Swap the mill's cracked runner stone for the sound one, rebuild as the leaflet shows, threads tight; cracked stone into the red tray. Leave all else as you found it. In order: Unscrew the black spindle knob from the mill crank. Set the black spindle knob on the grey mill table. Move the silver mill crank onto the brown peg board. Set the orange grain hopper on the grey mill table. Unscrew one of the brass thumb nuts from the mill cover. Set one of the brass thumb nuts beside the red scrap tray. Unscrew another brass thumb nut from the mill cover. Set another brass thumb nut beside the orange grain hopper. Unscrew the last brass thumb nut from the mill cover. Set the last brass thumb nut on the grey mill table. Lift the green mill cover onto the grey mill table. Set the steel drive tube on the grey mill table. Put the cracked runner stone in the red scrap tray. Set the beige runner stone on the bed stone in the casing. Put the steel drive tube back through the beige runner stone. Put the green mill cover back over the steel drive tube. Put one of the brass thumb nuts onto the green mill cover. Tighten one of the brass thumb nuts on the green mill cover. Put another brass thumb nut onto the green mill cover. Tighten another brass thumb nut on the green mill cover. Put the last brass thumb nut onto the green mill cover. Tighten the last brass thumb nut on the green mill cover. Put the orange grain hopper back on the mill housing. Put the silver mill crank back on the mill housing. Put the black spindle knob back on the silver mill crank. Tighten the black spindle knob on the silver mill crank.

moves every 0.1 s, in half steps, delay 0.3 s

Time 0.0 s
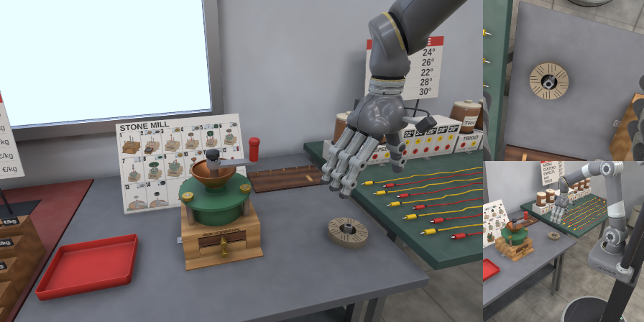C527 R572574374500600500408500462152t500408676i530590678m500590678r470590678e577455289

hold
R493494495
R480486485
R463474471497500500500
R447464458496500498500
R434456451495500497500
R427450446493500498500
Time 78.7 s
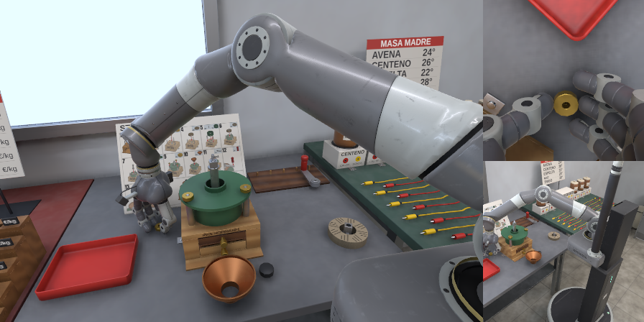C527 R439628403497600502424497565029t500476675i530520676m500528679r470520676e515510359

hold
Rm500499500
Ri500501500r500501500
Rt500499501
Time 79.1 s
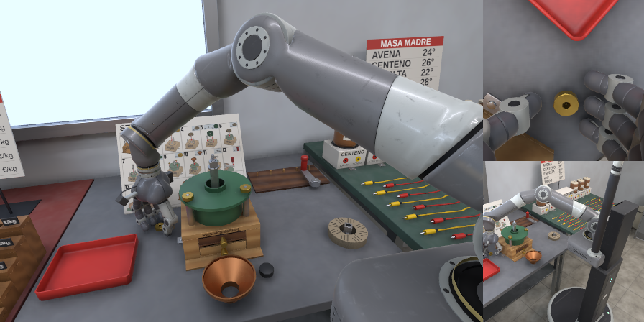C527 R439628403498600502424497565048t500462675i530531678m500533678r470531677e515510359

Rt500500501
R500500500t500501501
R500486500t500502500
R500464500t500502500
R504434499500502500500t500503500
R509412495500506500500t500503500
R514400491500510500500
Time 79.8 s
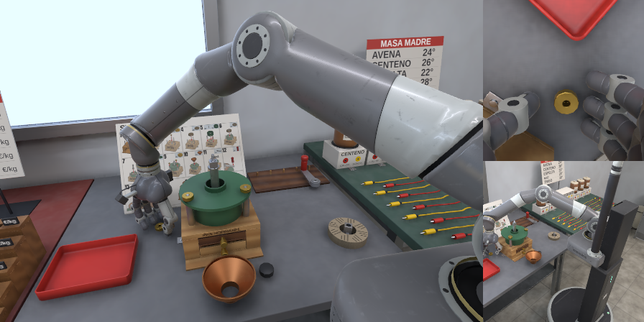C527 R439625403498600502424497565047t500462676i530532678m500532678r470532678e516508358

R518396488499514498500
R526396481499522498500
R534402475499530498500
R547410466497540497500
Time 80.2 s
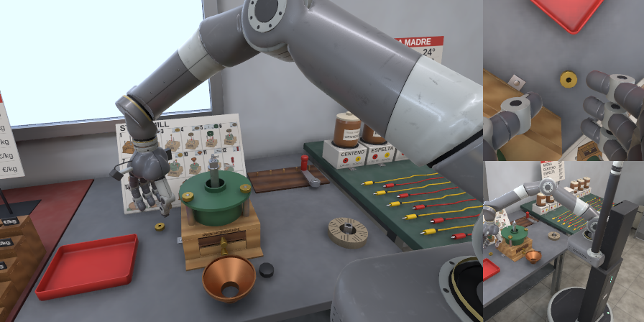C527 R441606402497600502428496569045t500464676i530532678m500532678r470532678e519498355

R560418459497548497500
R565424457496554498500e554428453
R567428456496554498500
R561440458496550498500
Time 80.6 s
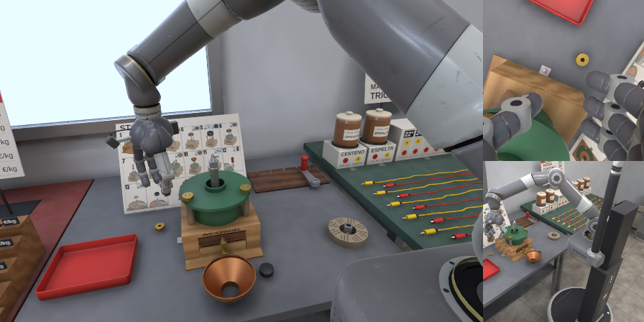C527 R451584394499600502452497588045t500465676i530532678m500532678r470532678e530477344

R552454463496544498500
R538482474497532497500
R524508485497520497500
R509528492
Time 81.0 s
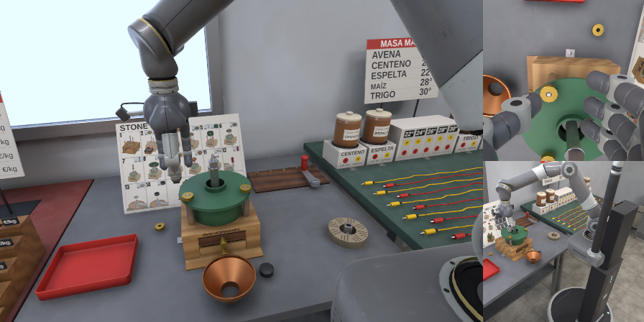C527 R465570385499600501488499599045t500465676i530532678m500532678r470532678e541464333

R503534497
R500522500
R500506500
hold
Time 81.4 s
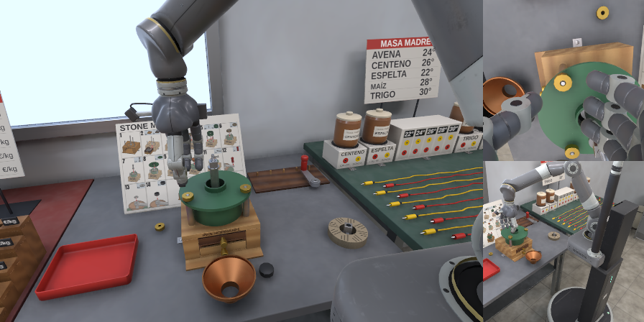C527 R468575383500600500497500600045t500465676i530532678m500532678r470532678e542464332

hold
R500512500
R500528500
R500542500
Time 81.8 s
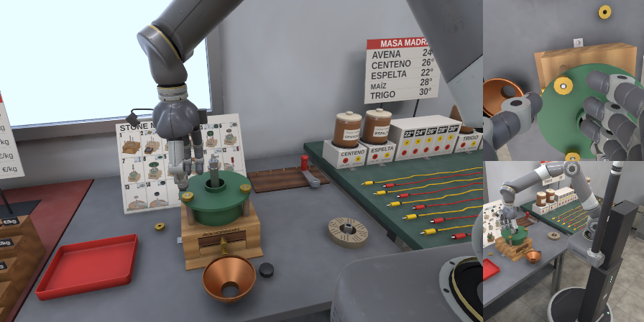C527 R468575383500600500497500600045t500465676i530532678m500532678r470532678e541464332

R500548500
R501542502
R501532502
R500516500
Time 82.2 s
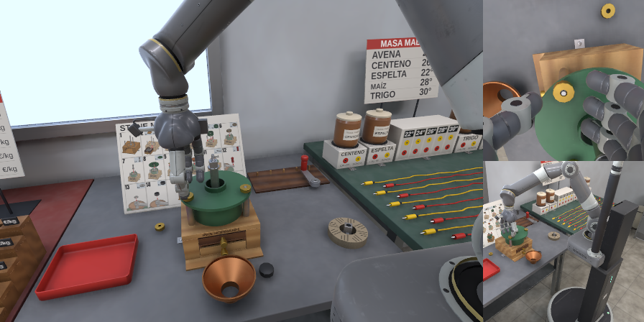C527 R468584383500600500496500600045t500465676i530532678m500532678r470532678e539466335

R502504499
hold
Rt500505500i500496500m500496500r500496500
Rt500513500i500488500m500488500r500488500
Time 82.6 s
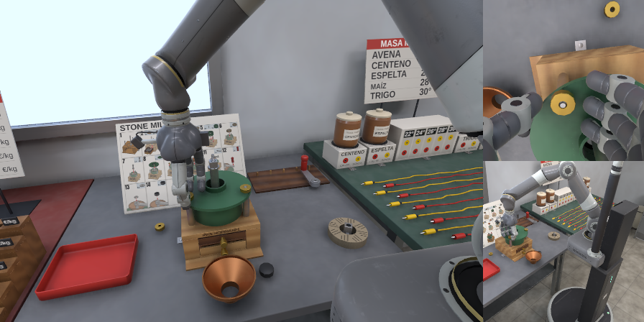C527 R468588383500600500496500600045t500465676i530532678m500532678r470532678e538468336

Rm500488500
Rt500505499i500498500m500498500r500498500
Rt500517493i500492497m500491497r500492497
Rt500526488i500488495m500486494r500488495
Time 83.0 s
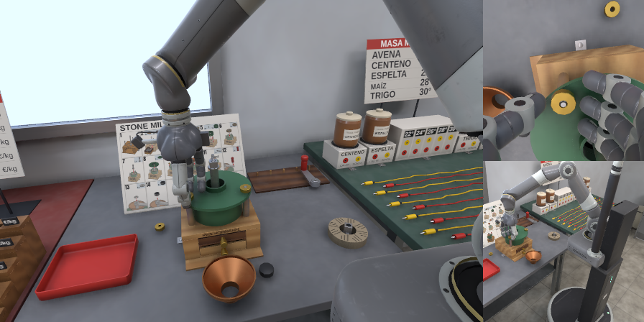C527 R468588383500600500496500600027t500473676i530524678m500524678r470524678e538468336

R500500500500494500500t500529487i500485495m500484495r500485495
R500498503501460502500t500528486i500489496m500482493r500489496
R501498507501422502500t500525488i500493498m500479493r500494498
R499500508500404500500t500520491i500498500r500498500
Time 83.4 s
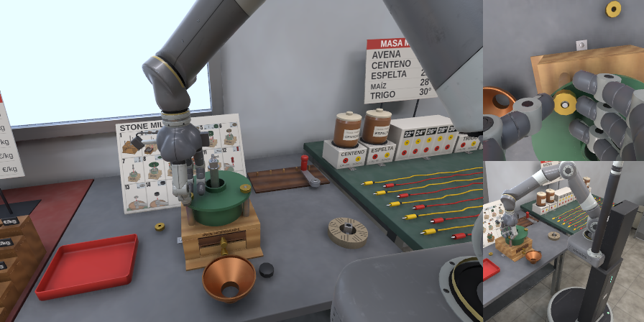C527 R468588382500600500496500600022t500479674i530515675m500524678r470515675e538468336

R499504508500402500500t500514495i500501502m500478493r500501502
R499508506500402500500t500508498i500503502m500486496r500503502
R500510503500408500500t500506499i500504502m500488497r500504502
R500510503500442500500t500500501i500508502m500494498r500508502
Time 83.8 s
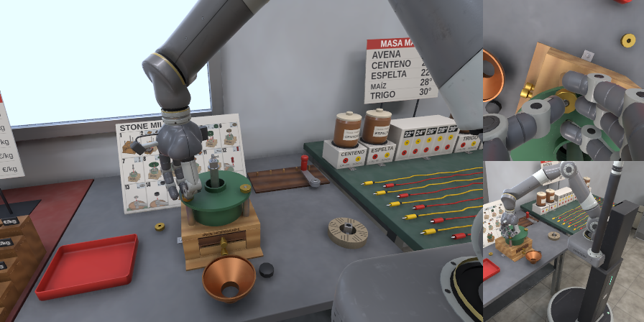C527 R468587382500600500435500576010t500489670i530508673m500523678r470508673e541468339

Rt500487503i500516503m500503499r500516503
Rt500478504i500520503m500510500r500520503
Rt500476504i500517502m500511500
R504510499500500500500t500474505r500510501
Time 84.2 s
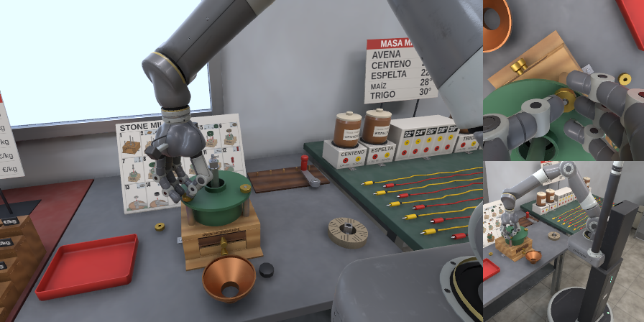C527 R468587383500600500409500541011t500487671i530516676m500522678r470516676e543469342

R506512498t500474506
Rt500491502
Rt500501500
Rt500505499
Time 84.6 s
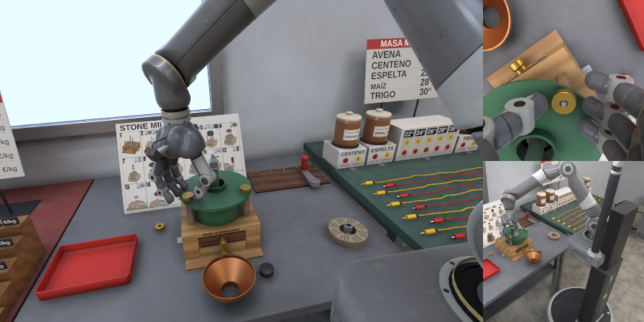C527 R468588383500600500409500541046t500463676i530532678m500532678r470532678e543469342

Rt500505499
Rt500503500
hold
R498500501500508500500
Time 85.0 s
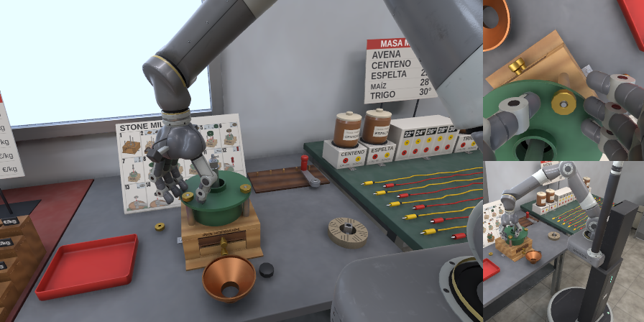C527 R468588383500600500409500541046t500464676i530533678m500533678r470533678e543469342

R490498513500546500500
R482498525500580500500
R492498528500560500500
R506500529
R502500534t500505499
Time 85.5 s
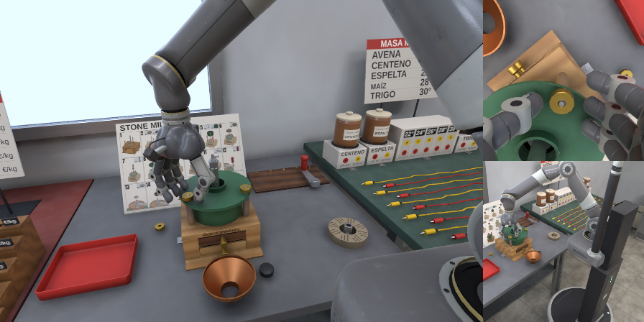C527 R466588385500600500421500561045t500465676i530533678m500533678r470533678e540470342

R494500536t500507498
R485500533t500509498
R479500528t500510498
R467500529t500509499
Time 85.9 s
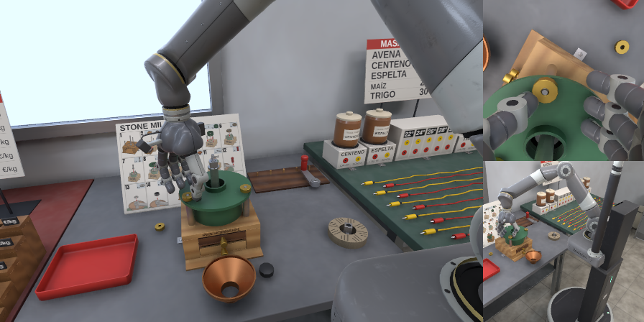C527 R467588391500600499434501575050t500459677i530533678m500533678r470533678e539472344

R459502526t500504499
R448502496t500499500
R445500457t500497501
R478498438
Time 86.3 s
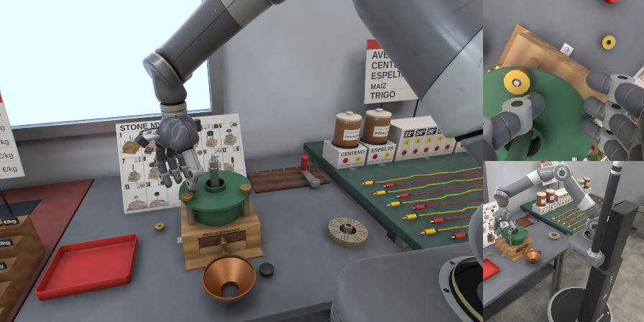C527 R461588398500600500433500574041t500468675i530533678m500533678r470533678e534478348

R520498445t500497501e524466478
R536498465
R530498480t500499500
R527502488
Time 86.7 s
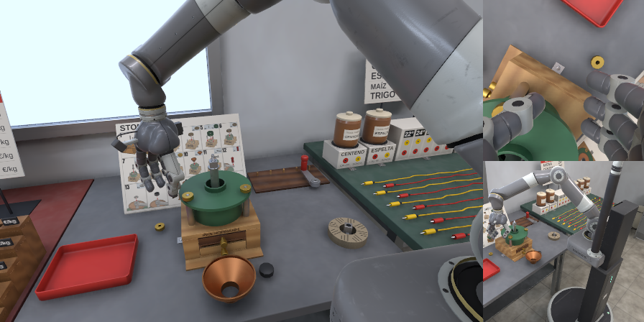C527 R454588389500600500433500574043t500467676i530533678m500533678r470533678e533476344

R532502497t500497500
R538502508t500496501
R536502519t500496501
R530502530
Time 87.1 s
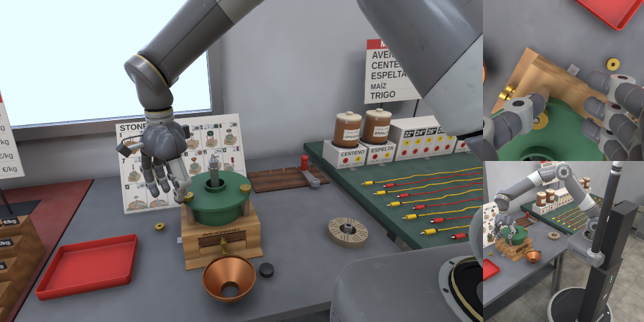C527 R459587384500600500433500574042t500468675i530533678m500533678r470533678e537472342

R519502536t500502500
R506500536t500505499
R494500533t500507499
R485500533t500508499
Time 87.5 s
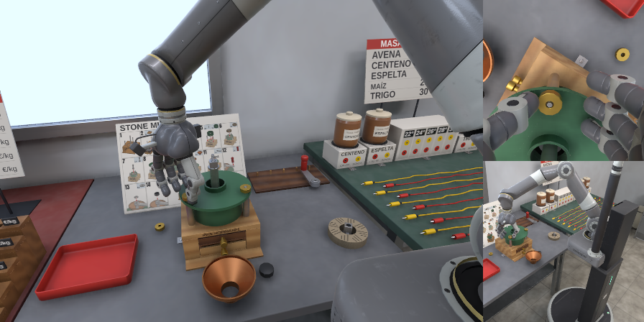C527 R466588387500600500434500575050t500460677i530533678m500533678r470533678e540471343

R476500530t500509498
R466500531t500509498
R457500527t500507499
R448500496t500501500
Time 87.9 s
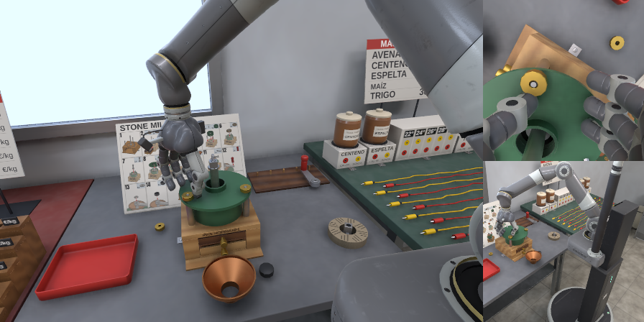C527 R465588395500600500433500574048t500462676i530533678m500533678r470533678e538474347

R443500459t500498500
R479498442t500497500
R521500447t500497500
R538498464
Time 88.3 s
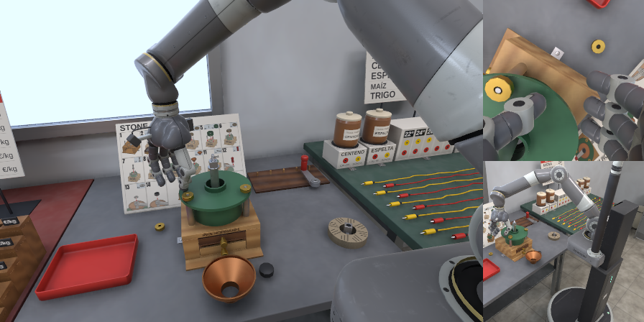C527 R455588396500600499433501574041t500469675i530533678m500533678r470533678e531479347

R529498479
R528502490t500497501
R532502497t500496501
R536500509t500495502
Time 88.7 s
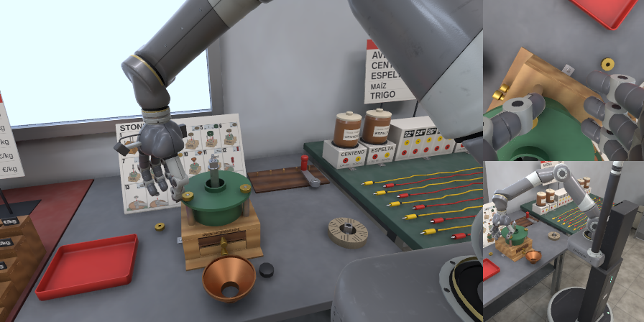C527 R457588386500600500433500574042t500468675i530533678m500533678r470533678e535473343

R538502521
R530502530
R519500536t500503500
R506500536
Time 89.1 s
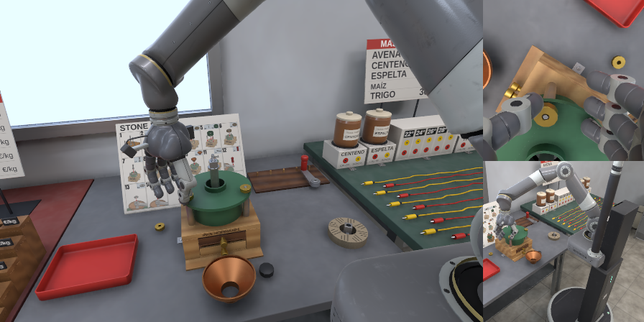C527 R462587384500600500433500575046t500464676i530533678m500533678r470533678e538471341

R495500535t500507499
R485500533t500508499
R476500530t500509498
R466500531t500509498
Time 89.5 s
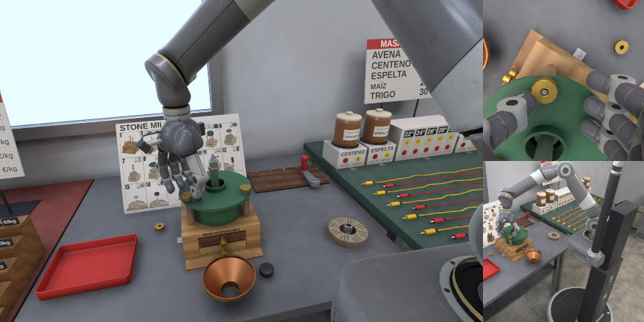C527 R467588390500600500433500574051t500459677i530533678m500533678r470533678e540471344

R457500527t500507498
R448500496t500501499
R445500457t500498500
R478500441t500497501
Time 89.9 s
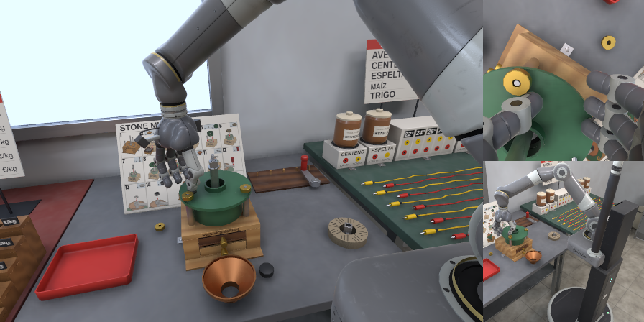C527 R461588398500600500433500574043t500467676i530533678m500533678r470533678e535478348

R519500448
R536498465
R531498478t500499500
R531500490
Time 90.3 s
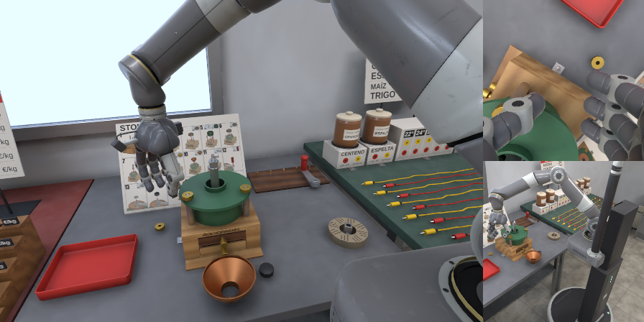C527 R454588389500600500433500574043t500467675i530533678m500533678r470533678e532476344

R532500497t500496500
R536500509t500496501
R534500519t500497501
R522502518
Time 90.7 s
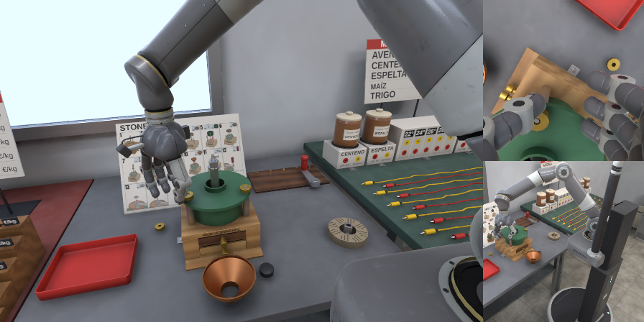C527 R459588384500600500433500574042t500467675i530533678m500533678r470533678e537471341

hold
Rt500504499
Rt500505499
R502500509t500506499
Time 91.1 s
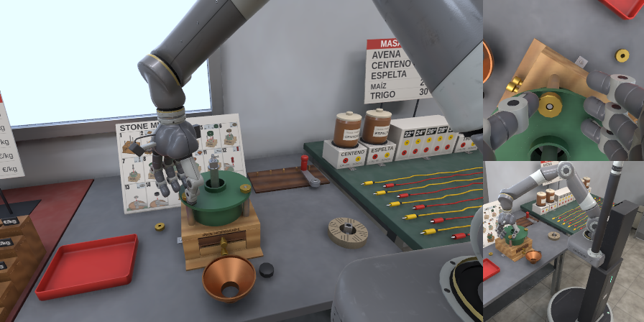C527 R465588386500600500433500575049t500461677i530533678m500533678r470533678e539470341

R508500519t500507499
R511498530
R503498536t500508498
R495500538t500509498
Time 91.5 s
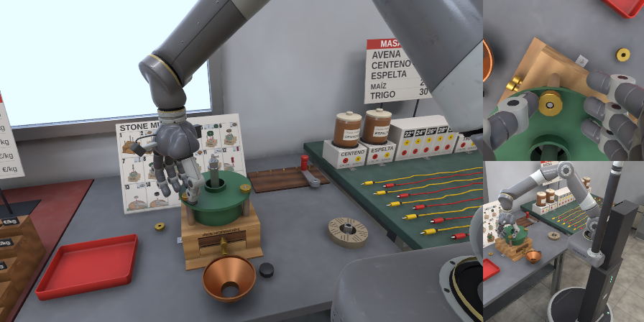C527 R465588386500600500433500574049t500461677i530533678m500533678r470533678e539470342

R484500534t500510498
R476500530t500511498
R466500531
R459500529t500503499
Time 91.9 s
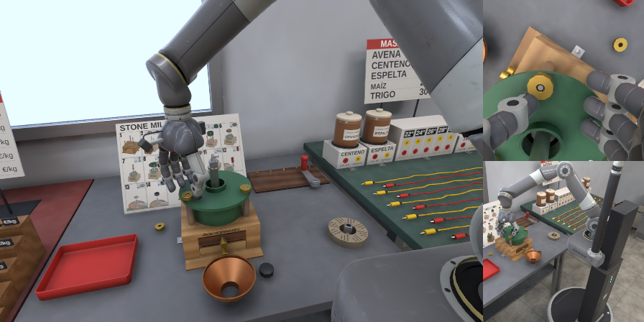C527 R467588393500600500433500574047t500463676i530533678m500533678r470533678e539473345

R448500496t500497501
R446500459t500495501
R478498441t500495501e496488480
R520498445e524468478
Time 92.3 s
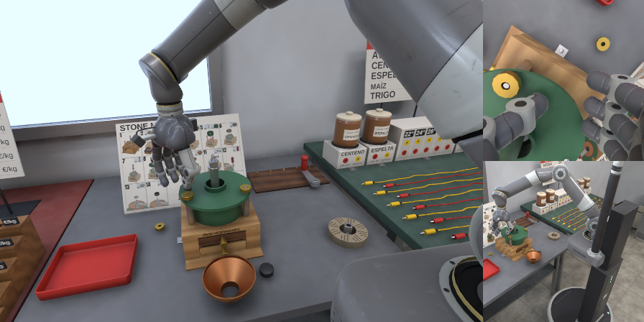C527 R458588399500600500433500574039t500471674i530533678m500533678r470533678e532479348

R536498465
R529500479
R530502489t500496501
R532502497t500495501
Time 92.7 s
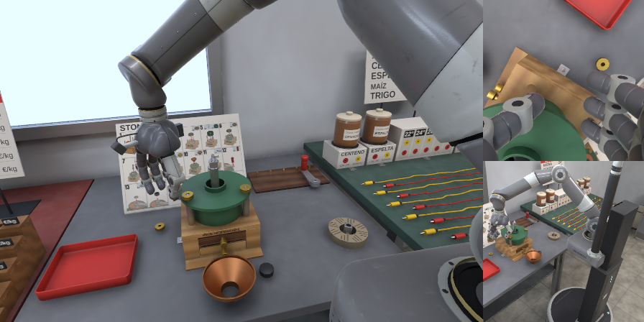C527 R456588387500600500433500574042t500468675i530533678m500533678r470533678e534474343

R536500509
R535500521t500496501
R530500530
R519500536t500503500
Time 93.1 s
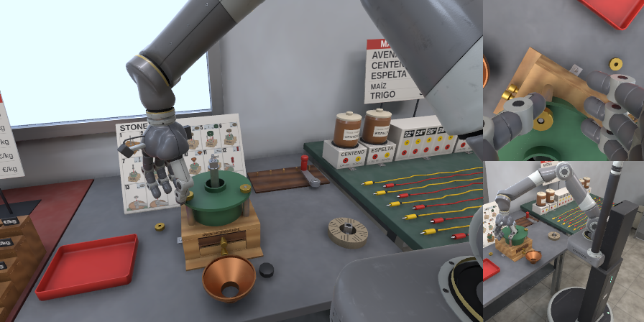C527 R461588384500600500433500575045t500465676i530533678m500533678r470533678e538471342

R505500535t500505499
R494500533t500507499
R484500531t500508499
R477500532t500510498
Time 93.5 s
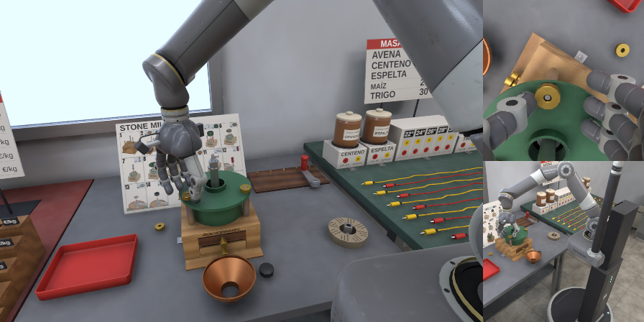C527 R467588389500600500433500575051t500459677i530533678m500533678r470533678e540471344

R467500532t500510498
R457500527t500508498
R447500495t500501500
R443500459t500498500
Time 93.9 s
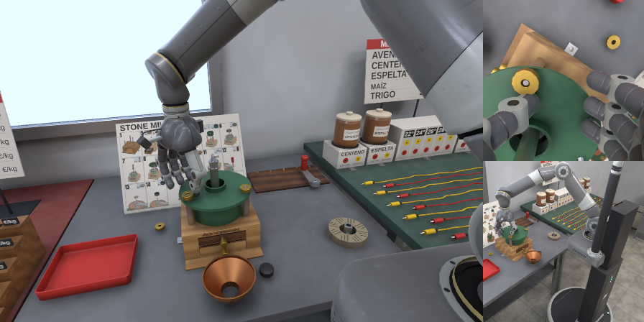C527 R465588395500600500433500574047t500463676i530533678m500533678r470533678e538474347

R479500442t500496501
R521500447
R535498464
R529498479
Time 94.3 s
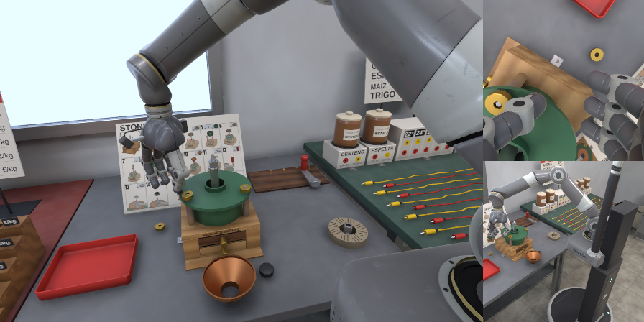C527 R453588392500600500433500574042t500468675i530533678m500533678r470533678e531478346

R531500490
R532500497
R536500509t500496500
R535500521t500497500
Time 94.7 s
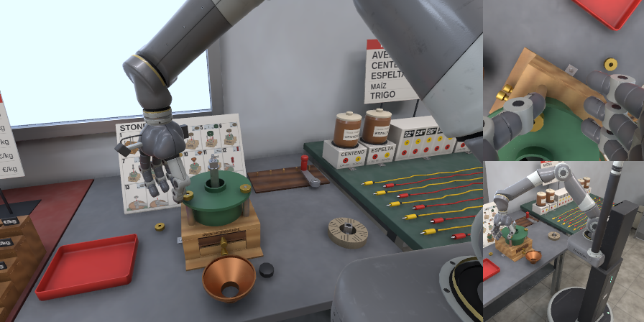C527 R458588385500600500433500574042t500468675i530533678m500533678r470533678e536472342

R530502530
R519500536t500503500
R508500538t500505500
R495500535t500507499
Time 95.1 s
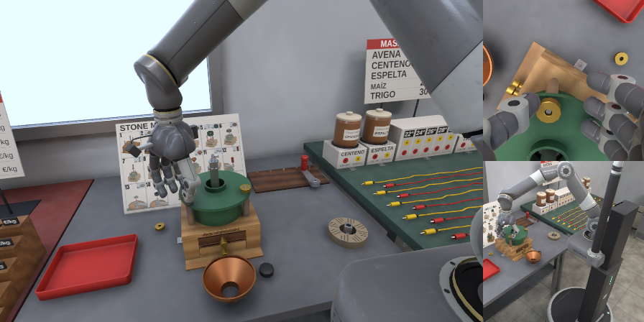C527 R465588385500600500433500575049t500460676i530533678m500533678r470533678e539470342

R485500533t500509499
R476500530t500510499
R466500531t500510499
R457500527
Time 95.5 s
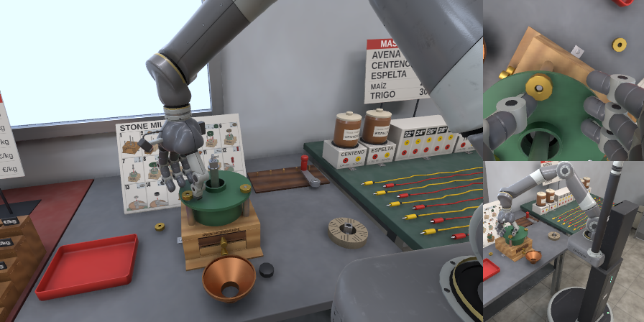C527 R466588393500600500433500574050t500459677i530533678m500533678r470533678e539473345

R447500495t500501499
R443500459t500497500
R479498442
R521500447
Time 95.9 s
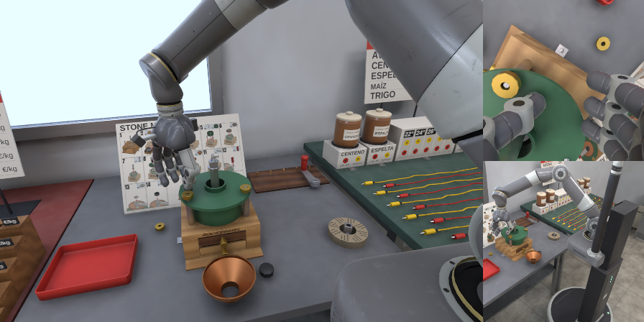C527 R458588398500600500433500574041t500469676i530533678m500533678r470533678e533479348

R536498465
R529498479
R529500492t500497500
R532502497t500496501
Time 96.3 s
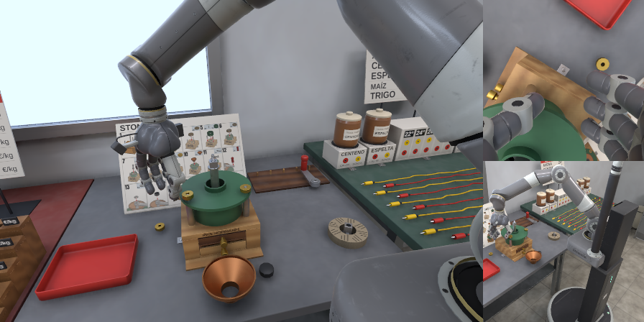C527 R455588388500600500433500574043t500467676i530533678m500533678r470533678e533476344

R536500509
R538500521t500497501
R530500530
R518500534
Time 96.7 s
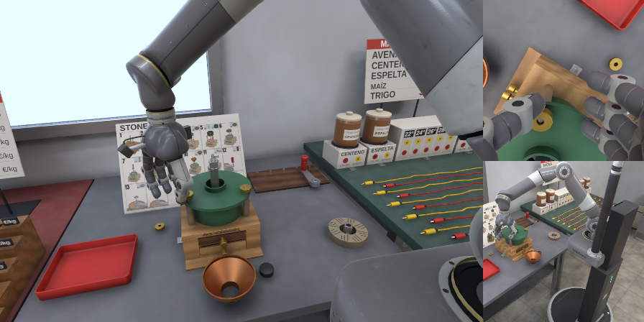C527 R461588384500600500433500575045t500465676i530533678m500533678r470533678e537471341

R506500536t500505499
R499500534t500507499
R511500520t500508498
R523500499500502500500t500509498
